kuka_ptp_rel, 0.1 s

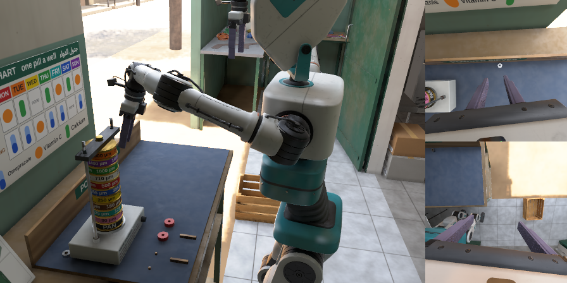R joints 166 53 -138 81 126 -115 17, 373 -415 1279, 0 0 -100, 0 -100 0, 128. L joints 110 8 -112 61 102 -78 65, 624 79 1035, 25 7 -97, 27 -96 0, 44. Torso joints 386. Base. Camera -41 1078 1596, 29 -86 -43, -94 -33 3

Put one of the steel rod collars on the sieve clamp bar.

L: PTP_REL {A1 -2.99, A2 -1.13, A3 0.06, A4 -3.05, A5 -1.20, A6 1.91, A7 -2.95}
